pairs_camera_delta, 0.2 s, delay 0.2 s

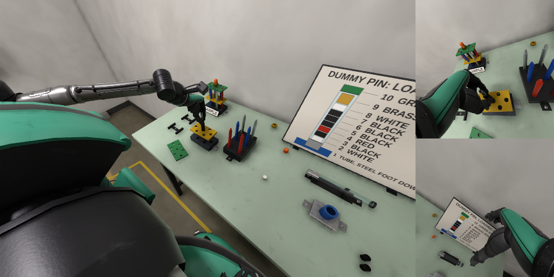R 399 -199 190, 5 68 73, 62 -59 51, 96, tips 15 -12 123, 21 106 124, 4 106 125, -13 107 122, -28 104 102. L -23 -77 563, 24 71 66, -33 70 -64, 3, tips 16 -33 124, 17 -58 125, 6 -45 63, -10 -43 56, -22 -42 51. Base. Head 39 43. Camera 1339, -5 -68 -73

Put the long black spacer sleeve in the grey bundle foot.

R: position x=+0 y=+0 z=+0 | L: position x=+0 y=+0 z=+0 grip=+5 thumb thumb_x=-1 thumb_y=+3 thumb_z=+0 index index_x=+1 index_y=-3 index_z=+0 middle middle_x=+0 middle_y=+1 middle_z=+1 ring ring_x=+0 ring_y=+1 ring_z=+0 little little_x=+0 little_y=+0 little_z=+0 | base forward=+0 left=+0 turn_left=+0.0
